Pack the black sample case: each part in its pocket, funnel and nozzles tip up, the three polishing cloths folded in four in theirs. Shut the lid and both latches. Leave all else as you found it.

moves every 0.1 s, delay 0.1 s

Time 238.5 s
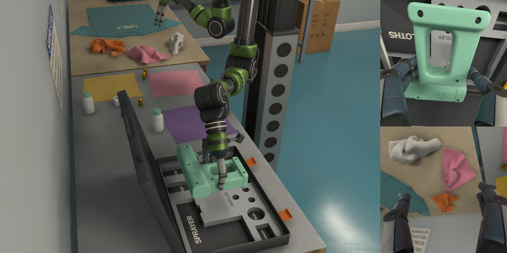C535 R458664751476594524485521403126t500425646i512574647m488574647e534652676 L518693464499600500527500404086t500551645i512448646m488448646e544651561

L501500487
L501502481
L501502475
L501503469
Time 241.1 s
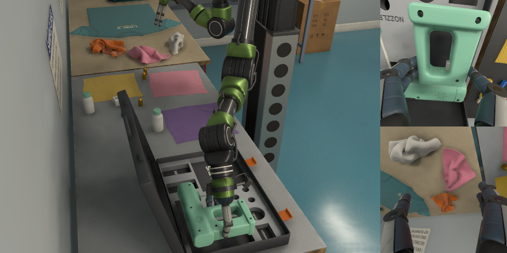C535 R459664751476594524485521403126t500425646i512574647m488574647e534652676 L519704430497600500526500404086t500551645i512448646m488448646e538641530

L501508501
L501509501
L500508500
L501508501
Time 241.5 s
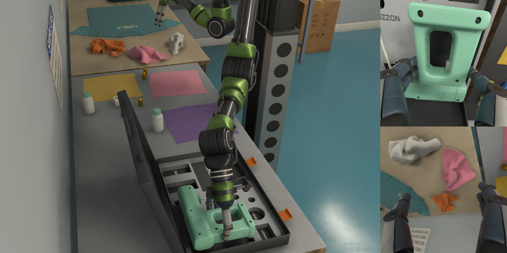C535 R459664751476594524485521403126t500425646i512574647m488574647e534652676 L519707430497600500526500404086t500551645i512448646m488448646e538641530

L501507501
L501507501
L501507501
L501507501
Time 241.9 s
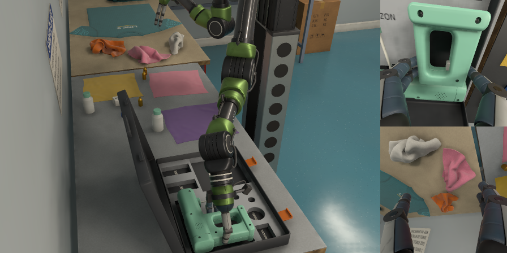C535 R459664751476594524485521403126t500425646i512574647m488574647e534652676 L519710430497600500527501404086t500551645i512448646m488448646e538640529

L500507501
L500506501
L500505501
L501504502
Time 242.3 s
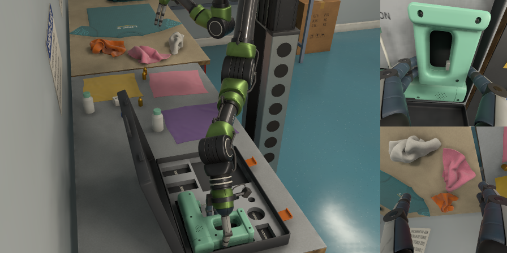C535 R459664751476594524485521403126t500425646i512574647m488574647e534652676 L519713429497600500526500404086t500551645i512448646m488448646e538640529

hold
L501500501
hold
hold
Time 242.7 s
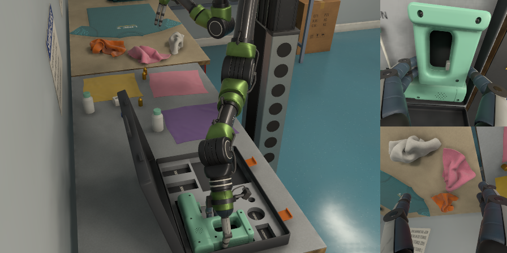C535 R459664751476594524485521403126t500425646i512574647m488574647e534652676 L519714430497600500527501404086t500551645i512448646m488448646e538640528

hold
Lt500480499i500517500m500517500
Lt500501500i500500501m500500501
Lt500501500i500499500m500499500
Lt500502500i500498500m500498500
Lt500503500i500497500m500497500
Lt500506500i500495500m500495500
Li500496500
Lt500503501i500499500m500499500
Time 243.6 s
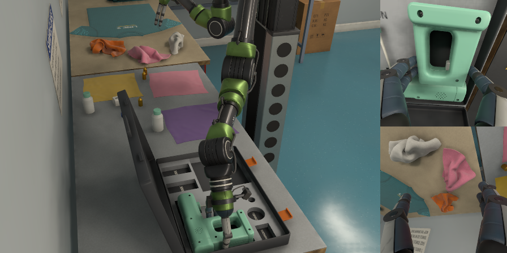C535 R459664751476594524485521403126t500425646i512574647m488574647e534652676 L519714430497600500527501404096t500557645i512444647m488443647e538640528

hold
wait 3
L501498501t500502499
L501496501
L500491501
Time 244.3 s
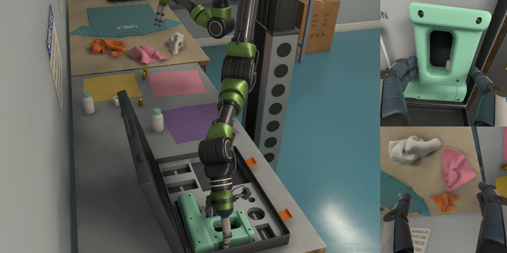C535 R459664751476594524485521403126t500425646i512574647m488574647e534652676 L519714430497600500526501404099t500558646i512442647m488442647e538640529

L500486501
L500481501
L500477503501499501500
L497474508502498502500
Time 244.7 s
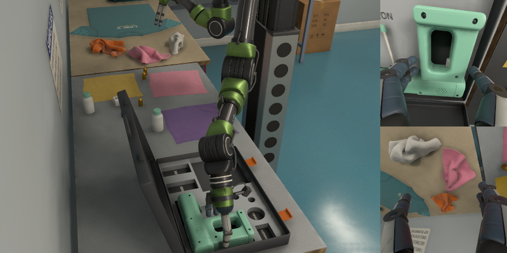C535 R459664751476594524485521403126t500425646i512574647m488574647e534652676 L519711430497600500527501404100t500559645i512442647m488442647e538640529

L494473514503496503500t500499500
L489474522504494504500
L486476529505492506500
L481479539507490508500
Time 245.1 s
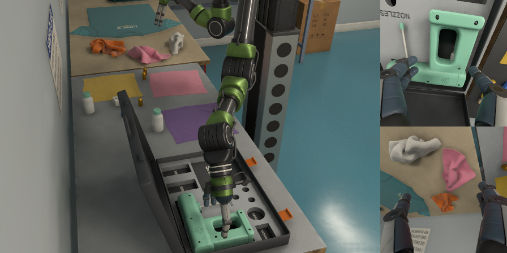C535 R459664751476594524485521403126t500425646i512574647m488574647e534652676 L517703433494600502530504405100t500559645i512442647m488442647e538642532

L477483546509488510500
L474486552511487512500
L472488556511486512500
L472490558512485513500
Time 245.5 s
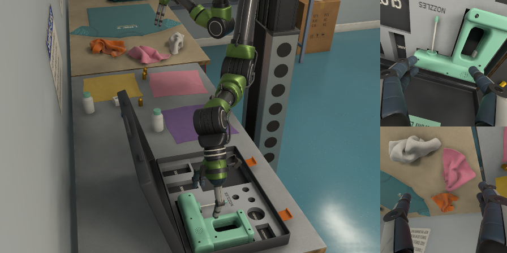C535 R459664751476594524485521403126t500425646i512574647m488574647e534652676 L510697446484598509541515410099t500559645i512442647m488442647e538645539

L472491559512485512500
L472493560513485512500
L472494560513485512500
L472495560514485513500
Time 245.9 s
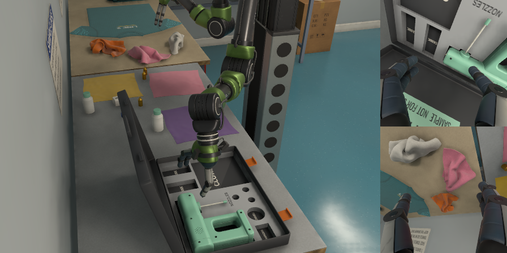C535 R459664751476594524485521403126t500425646i512574647m488574647e534652676 L500694465469594516551531420099t500559645i512442647m488442647e540649549

L472495560514485513500
L472495560514485512500
L472496560514485512500
L472496560515485512500
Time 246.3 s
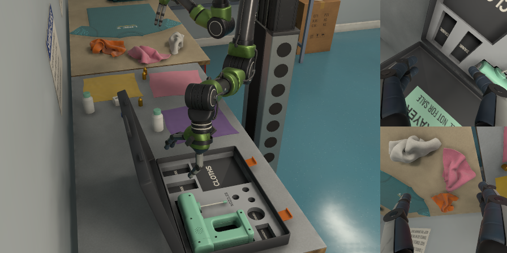C535 R458664751476594524485521403126t500425646i512574647m488574647e534652676 L490693484453585522558549435099t500559645i512442647m488442647e543651560

L472496559515485512500
L471495557515485512500
L470495555515485512500
L470496553516485511500
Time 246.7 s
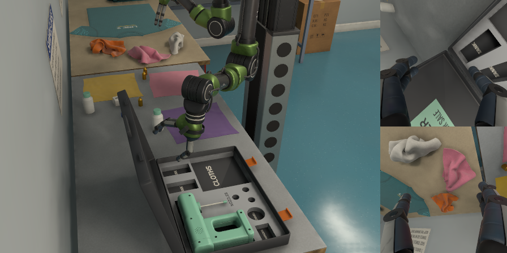C535 R458665751476594524485521403126t500425646i512574647m488574647e534652676 L480691502439575525560565454099t500559645i512442647m488442647e547652570

L470496550517484511500
L469496547517484510500
L469496545517484510500
L469496543517484509500
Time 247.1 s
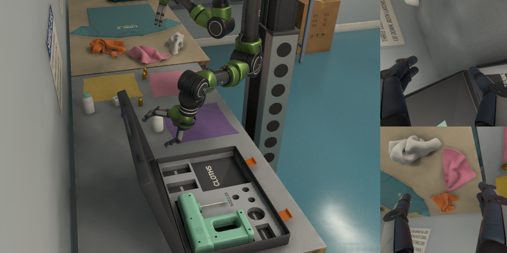C535 R458665751476594524485521403126t500425646i512574647m488574647e534652676 L470690518426562525558578477099t500559645i512442647m488442647e552652577

L469496541517484509500
L469495539517484509500
L470496537517484508500
L471496535517484508500
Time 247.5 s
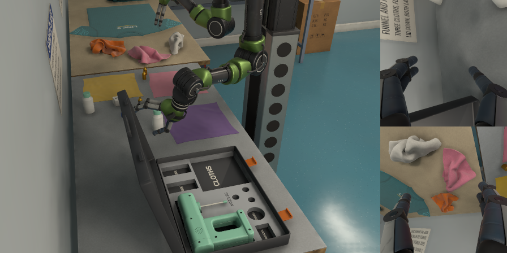C535 R458665751476594524485521403126t500425646i512574647m488574647e534652676 L459688532416551521552585501099t500559645i512442647m488442647e556652581

L472496534518484507500
L474496534518484507500
L475496533518484506500
L477497532519485506500
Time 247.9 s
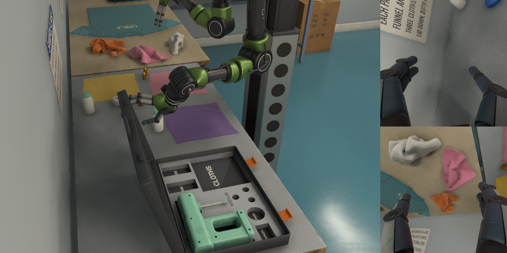C535 R458665751476594524485521403126t500425646i512574647m488574647e534652676 L449687542410541514543587526099t500559645i512442647m488442647e560652583

L480497531519485505500
L483498530519485504500
L487499530519485504500
L491501529520485503500
